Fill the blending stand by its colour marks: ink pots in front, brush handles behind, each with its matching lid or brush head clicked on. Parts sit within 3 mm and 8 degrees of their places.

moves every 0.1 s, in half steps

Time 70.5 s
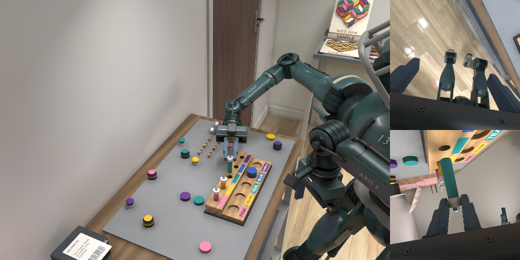C534 R524696494490535407600502490020e589650584 L562659396499600500472499596110e608620338

R504504496490488502500
R501502499496496502500
hold
hold
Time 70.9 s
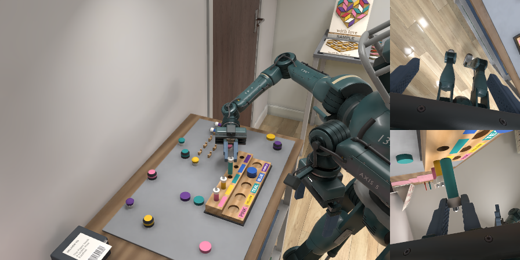C534 R524697494494532405600503494020e586649583 L562659396499600500472499596110e608620338

R500510500
R500522500
R500526500501500499500
R500522500
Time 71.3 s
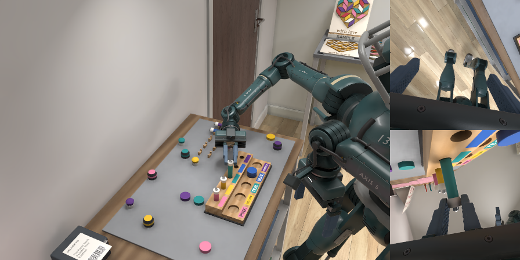C534 R524701494494532406600502494020e584649582 L562659396499600501472499596110e608620338

R500512500
hold
hold
R500514500
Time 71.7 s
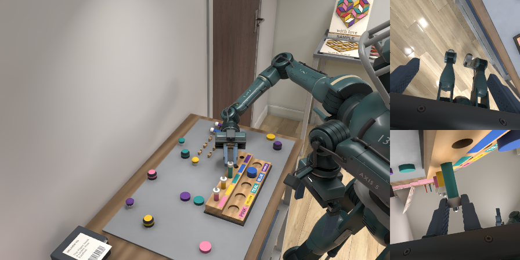C534 R524702494494533406600502494020e583648582 L562659396499600501472499596110e608620338

R500526500
R500522500e493508496
R500514500500500500514e499510499 Le499504499
R500506500
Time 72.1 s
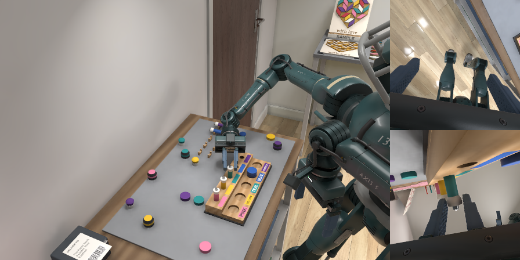C534 R524707494494532406600502494030e582650581 L562658396499600501472499596110e608621338

hold
hold
hold
hold
R501488520501502501500
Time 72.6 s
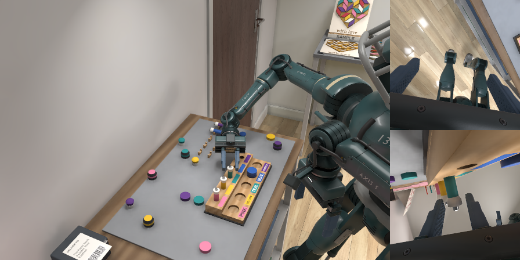C534 R524706494494533406600502494034e582650581 L562659396499600501472499596110e608620338

R500476538504504501503
R495482544511514499500
R491494543517522496500
R486502542521526495500
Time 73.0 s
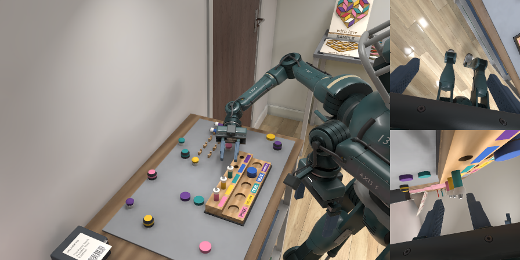C534 R523703504483542411598502482037e592650585 L562659396499600501472499596110e608620338

R486504542522528496500
R488504543521530495500
R488506546521530492500
R486506545522528490500
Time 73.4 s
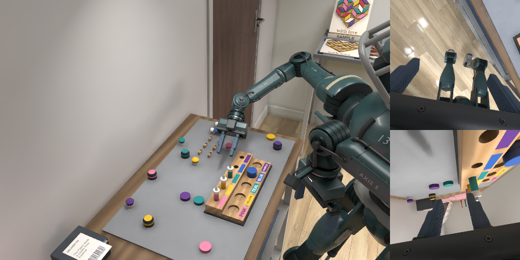C534 R519705514466557425592503460037e602650587 L562659396499600501472499596110e608620338

R488506543521528489500
R489506544521528489500
R488508546519528488500
R489508544518528486500
